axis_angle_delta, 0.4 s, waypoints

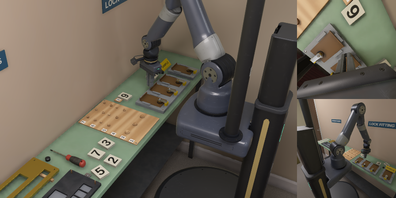R 412 -103 61, -1 1 -100, 91 -42 -1, 6. Base. Camera -260 1253 1008, 37 -74 -57, -89 -46 2

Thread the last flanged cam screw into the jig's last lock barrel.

position: -4.9 -8.6 0.0; rotation: 0.01 0.00 1.00 24.5; gripper: 0.0
base: 0.0 0.0 0.0
